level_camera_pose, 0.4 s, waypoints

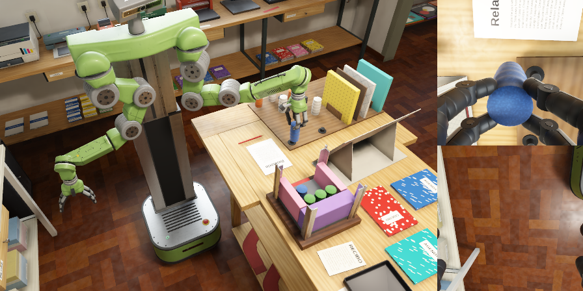R -738 1264 927, -11 99 -8, 91 14 40, 126, tips 18 -74 147, 18 74 147, -18 74 147, -18 -74 147. L 299 1027 1161, 4 100 -4, -39 5 92, 23, tips 19 19 146, 18 -20 146, -18 -19 146, -18 19 146. Base. Camera 2070, -4 70 71, 100 6 0
R316816482489599492591514540126t500500500i500500500m500500500r500500500 L575757540504600496461505592023t500500500i500500500m500500500r500500500 B500500500

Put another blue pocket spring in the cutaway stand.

L577743505504600493461508592008t499491497i500513496m500513496r500488496
